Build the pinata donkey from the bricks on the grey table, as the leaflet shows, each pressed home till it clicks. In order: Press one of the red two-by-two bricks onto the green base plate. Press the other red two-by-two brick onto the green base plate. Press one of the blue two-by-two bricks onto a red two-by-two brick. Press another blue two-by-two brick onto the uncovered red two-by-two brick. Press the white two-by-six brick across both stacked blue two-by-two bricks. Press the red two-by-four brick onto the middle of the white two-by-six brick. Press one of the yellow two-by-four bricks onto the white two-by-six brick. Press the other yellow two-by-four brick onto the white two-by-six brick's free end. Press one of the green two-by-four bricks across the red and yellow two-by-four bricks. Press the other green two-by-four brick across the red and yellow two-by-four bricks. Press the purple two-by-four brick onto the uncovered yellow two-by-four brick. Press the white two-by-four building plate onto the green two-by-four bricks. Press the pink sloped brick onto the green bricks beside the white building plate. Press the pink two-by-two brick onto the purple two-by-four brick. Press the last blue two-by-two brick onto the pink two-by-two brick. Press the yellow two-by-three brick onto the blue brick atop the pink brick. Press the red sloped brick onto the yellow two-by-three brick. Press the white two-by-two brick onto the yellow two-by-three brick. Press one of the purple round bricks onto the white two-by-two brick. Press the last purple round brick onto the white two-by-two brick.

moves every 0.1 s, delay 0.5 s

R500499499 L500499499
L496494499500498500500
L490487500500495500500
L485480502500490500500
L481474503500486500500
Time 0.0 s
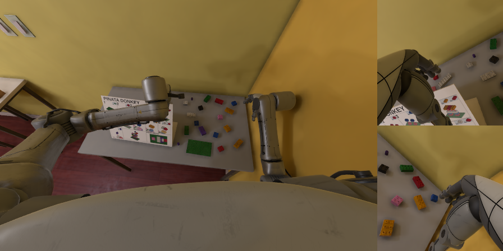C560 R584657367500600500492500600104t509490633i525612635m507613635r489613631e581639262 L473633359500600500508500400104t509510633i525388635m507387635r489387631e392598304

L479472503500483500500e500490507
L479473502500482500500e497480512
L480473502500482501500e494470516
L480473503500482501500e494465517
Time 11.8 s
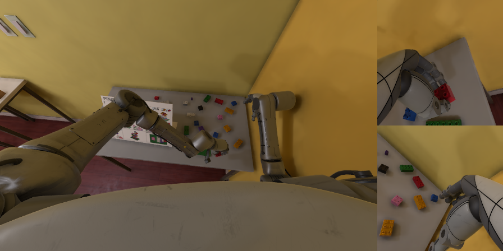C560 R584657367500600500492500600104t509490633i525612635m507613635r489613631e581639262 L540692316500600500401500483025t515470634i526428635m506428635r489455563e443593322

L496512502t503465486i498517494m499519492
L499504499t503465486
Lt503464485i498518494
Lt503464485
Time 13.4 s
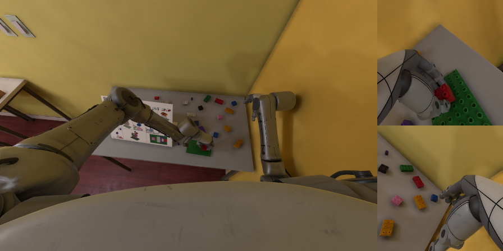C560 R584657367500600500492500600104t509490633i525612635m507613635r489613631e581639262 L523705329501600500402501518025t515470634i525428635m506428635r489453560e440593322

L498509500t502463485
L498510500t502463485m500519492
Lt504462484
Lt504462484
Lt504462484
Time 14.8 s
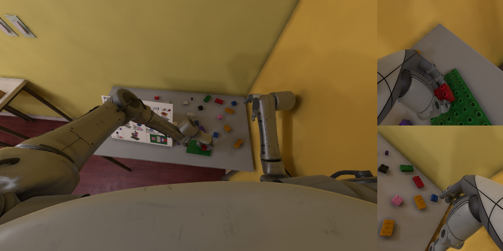C560 R584657367500600500492500600104t509490633i525612635m507613635r489613631e581639263 L523706330501600500402501518026t515470634i525428635m507428635r489453560e441594322

R482505502500502500500 L499476499500500501500t499507500i501493500r500503506
R469508503500504500500e486503502 L495463499500499501500t499504501i501496500m500496500r500503507
R462508501500506500500e489503499 L489453497500497500500i501500500r500502507
R466501488500508500500e497502490 L480450495500496500500r500501505
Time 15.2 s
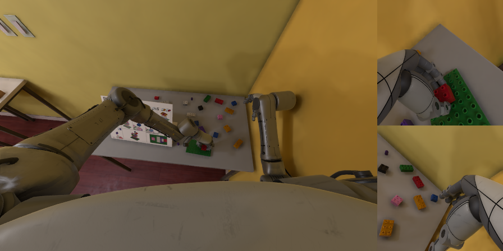C560 R584656367500600500492500600104t509490633i525612635m507613635r489613631e581639262 L523706329501600500402501518030t515473634i525426635m507427635r489453560e440593322

R476494475501508500500e498503481 L471453492500495500500t500499500
R496501470501507500500e499504474 L462460491500494500500
R511513472500506500500e502503472 L455468490499494500500r500500501
R513519482e509500479 L450475489499494500500
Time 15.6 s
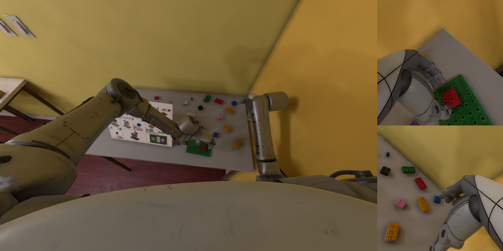C560 R577659368500600500496500600104t509490633i525612635m507613635r489613631e577640262 L522696329500600500401500517043t514479634i525419635m507420635r489456566e437584326

R506519492e508499489 L448480489499494500500
R502513498e503499496 L445484489499494500500
Re500500501 L444487489499494500500
L445490488500495501500
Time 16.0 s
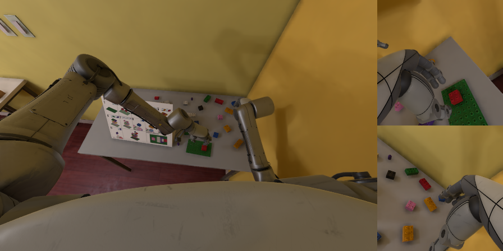C560 R568659360500600501507499600104t509490633i525612635m507613635r489613631e576642254 L511677326500600501400500509042t514478634i526420635m507420635r489457571e422568330

L448492488500495501500
L459494490
L471496493499498500500
L485498496
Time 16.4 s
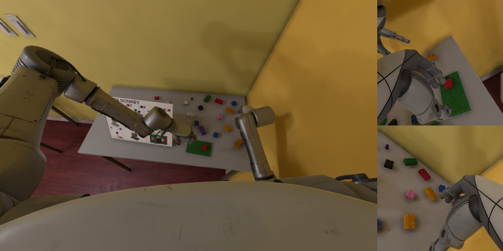C560 R572667356500600500510500600104t509490633i525612635m507613635r489613631e578642247 L490667322501600501400501500042t514478634i526420635m507420635r489457571e398561324

hold
hold
L501500500
L500500499
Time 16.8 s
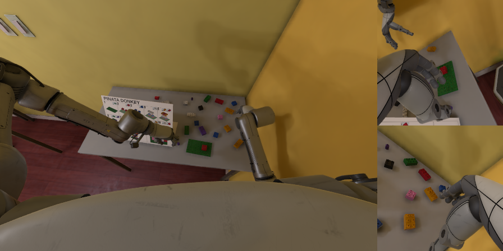C560 R572667356500600500510500600104t509490633i525612635m507613635r489613631e579642247 L469663318500600501400500493042t514478634i526420635m507420635r489457571e379556313

hold
R500499498
R500498498 L501500499
R500499498 L501500499
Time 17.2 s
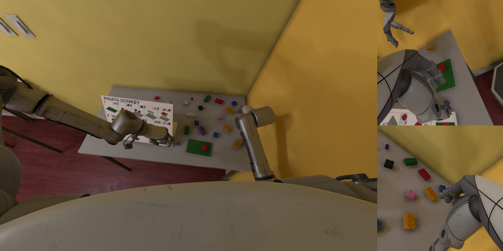C560 R572667356500600500510500600104t509490633i525612635m507613635r489613631e579642247 L465663317500600500400500492042t514478634i526420635m507420635r489457571e376555310

hold
hold
R500499499
B502501503
